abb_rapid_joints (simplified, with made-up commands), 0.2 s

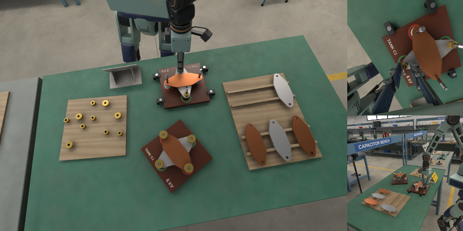R joints -43 24 2 130 -2 26 -56, 289 256 65, 0 0 -100, 98 21 0, 25. Torso joints 392. Base. Camera 687 334 602, -31 -10 -94, -22 97 -3
MoveAbsJ [-42.8,23.8,2.0,129.7,-1.6,26.4,-55.9], v10, fine, tool0;
g_MoveTo 24.8;
Set_torso [392.4];
Set_base [0.0,0.0,0.0];

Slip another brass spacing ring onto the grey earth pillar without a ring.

MoveAbsJ [-42.9,23.8,2.0,129.7,-1.7,26.4,-55.8], v10, fine, tool0;
g_MoveTo 26.8;
